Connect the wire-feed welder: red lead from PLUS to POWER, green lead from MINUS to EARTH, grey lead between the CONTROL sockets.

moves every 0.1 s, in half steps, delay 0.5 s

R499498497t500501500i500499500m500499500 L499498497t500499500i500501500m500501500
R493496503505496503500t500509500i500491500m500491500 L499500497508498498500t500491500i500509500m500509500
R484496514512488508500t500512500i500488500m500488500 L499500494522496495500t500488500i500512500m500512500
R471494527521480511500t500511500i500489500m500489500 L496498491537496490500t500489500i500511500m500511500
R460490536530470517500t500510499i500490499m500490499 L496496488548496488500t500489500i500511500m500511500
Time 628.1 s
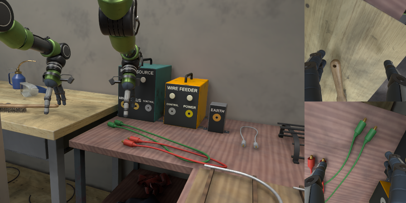C513 R478569498500600500505500600126t500425646i512574647m488574647e475483435 L399569498500600500495500400126t500575645i512426647m488426647e379484437

R451484540536462518500t500511500i500489500m500489500 L499490483551508490500t500489500i500511500m500511500
R444478543541454521500t500511500i500489500m500489500 L503482476550526496500t500489500i500511500m500511500
R442476534541448521500t500512500i500488500m500488500 L509472470540546504500t500489500i500511500m500511500
R446474522539442520500t500511500i500489500m500489500 L512468467527560513500t500489500i500511500m500511500
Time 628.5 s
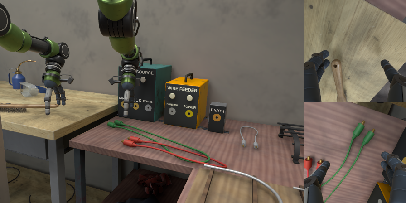C513 R476569501497600504501496600112t500435646i512564647m488564647e475484434 L400569498501600507497507400113t500566646i512436647m488436647e378487433

R456476498535438520500t500511500i500489500m500489500 L514464466518566521500t500489500i500511500m500511500
R466478471530434517500t500511500i500488500m500488500 L513464465514568526500t500489500i500512500m500512500
R480484438522430514500t500512500i500488500m500488500 L513464465512568526500t500489500i500512500m500512500
R493490410514428511500t500512500i500488500m500488500 L513466465511568528500t500488500i500512500m500512500
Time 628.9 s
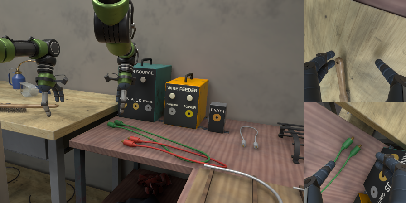C513 R468566509483596523479474594088t500447646i512552647m488552647e473488429 L400567496509593535490536407088t500553646i512448647m488448647e373501412

R505492392511428509500t500512500i500488500m500488500 L513464465508568529500t500488500i500512500m500512500
R512492384510428506500t500507499i500494499m500494499 L513464465505568529500t500494499i500505499m500505499
R512486392515428502500t500523492i500482495m500482495 L514462464501568532500t500478492i500518495m500518495
R511478408521428501500t500506498i500495499m500495499 L515462465498568532500t500493498i500505499m500505499
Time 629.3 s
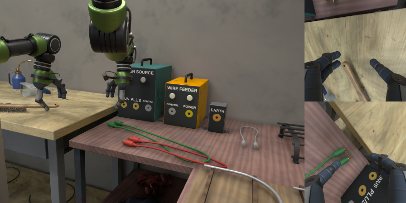C513 R460562508462587531451453573061t500460646i512538647m488538647e472495419 L402561491514590542451543424062t500540646i512461647m488461647e372505401

R509470427527430498500t500519493i500485496m500485496 L516460463496568533500t500480493i500516496m500516496
R505464444532434494500t500491503i500506502m500506502 L516458460492568531500t500508503i500495502m500495502
R502458456537436490500t500491504i500506502m500506502 L517454459491568530500t500508503i500495502m500495502
R501452465539438487500 L518450457487568527500
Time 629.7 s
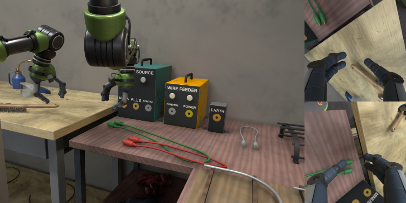C513 R460561490447583517428445543037t500473645i512527646m488527646e473503403 L404555485515591540418534453039t500529645i512472646m488472646e371507394

R503448469539440484500 L517448454485568524500
R505444470538440481500 L518448452485570519500t500502501
R507442467538440477500 L517450451489572514500
R510440462538440474500 L516452453494574510500
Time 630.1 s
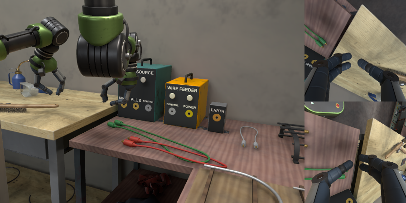C513 R461556477444582508417444501017t500484642i512518645m488518645e473508388 L407548478513594531402516491018t500517642i512482645m488482645e372508391

R516438453534442469500 L515454455500574504500
R519436444529442466500 L515456458502572501500
R524438437523446465500 L513458461503566499500
R528444435517452466500 L512464467506558499500
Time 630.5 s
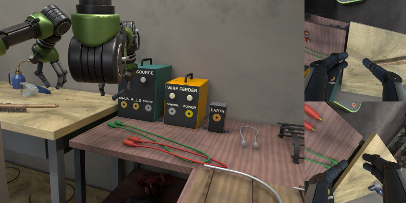C513 R462547472449586508420457458033t500475646i512524646m488524646e472509377 L410539470510598519405504531032t500525645i512476647m488476647e372508388

R529454440512460470500 L508472472504548498500
R526462448507468474500 L508478479504538498500
R516474463505478482500 L504484486501524498500
R508486479502488489500
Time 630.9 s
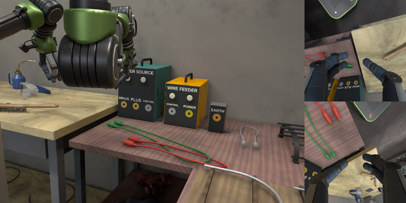C513 R465536464464593510435482426033t500475646i512524646m488524646e472510366 L413532463514598513428501569033t500526645i512476647m488476647e368509382

L500496496500504500500
L499500497
hold
hold
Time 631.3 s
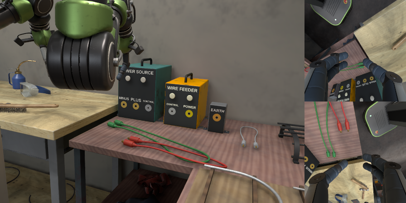C513 R470528454479597509453498412033t500475646i512524646m488524646e471509355 L415527458518598510450500586033t500526645i512476647m488476647e365510378

hold
hold
R498498496 L499498494
R498498496
